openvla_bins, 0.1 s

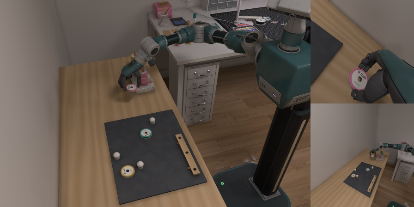R -119 -84 1373, 1 77 64, -96 19 -21, 50, tips 15 12 125, 24 77 125, 7 77 125, -10 41 58, -22 41 52. Base. Camera 948, -3 -76 -64

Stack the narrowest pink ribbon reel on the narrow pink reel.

131 118 133 128 128 128 95 128 128 128 128 128 128 128 128 128 128 128 128 128 128 128 128 128 128
